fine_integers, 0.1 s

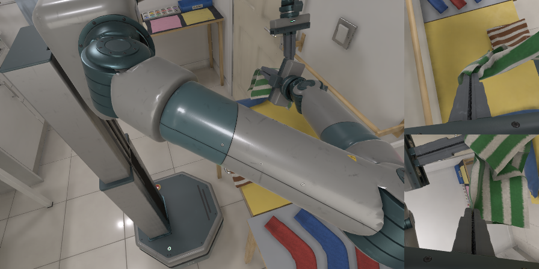R 495 -6 1161, 7 94 -32, -42 -27 -87, 2. L 632 49 1115, -4 -41 -91, -99 12 -1, 2. Base. Camera 132 -585 1641, 12 63 -77, 95 -30 -9
49484,-593,116128,-18516,4580,2342,241,63205,4872,111474,18560,-20985,4100,213,0,0,0

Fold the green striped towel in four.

49354,-927,117110,-18911,6057,3400,38,62130,5055,110460,18704,-20605,4401,409,2,3,2
